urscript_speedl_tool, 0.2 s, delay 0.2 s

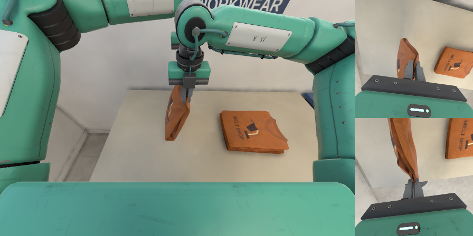R 32 285 301, 1 100 0, 100 -1 2, 5. L 33 282 521, 1 100 0, 100 -1 1, 7. Base. Head 0 53. Camera 675, 0 80 60, 100 0 0

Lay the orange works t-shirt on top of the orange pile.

speedl(in_tool([-0.002, -0.004, -0.001, 0.00, 0.00, 0.00]), a=5) # right
rq_move(255) # right
speedl(in_tool([-0.002, -0.004, -0.001, 0.00, 0.00, 0.00]), a=5) # left
rq_move(240) # left
set_base([0.007, -0.282, 0.01])
set_head([0.00, 0.00])
